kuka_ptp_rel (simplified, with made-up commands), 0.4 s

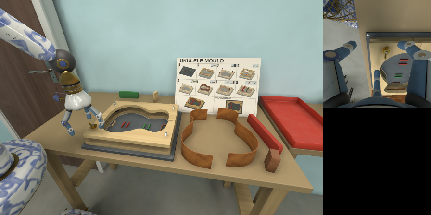R joints 2 6 -40 134 6 41 -16, 297 -202 105, 2 -1 -100, 86 -50 2, 104, tips 0 -60 147, 52 30 147, -52 30 146. Torso joints 500. Base. Camera -118 -612 463, 84 20 -51, 21 -98 -4

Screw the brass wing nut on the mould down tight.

PTP_REL {A1 4.82, A2 -1.08, A3 4.45, A4 0.39, A5 -1.90, A6 0.89, A7 -45.93}
GRIP(104.6)
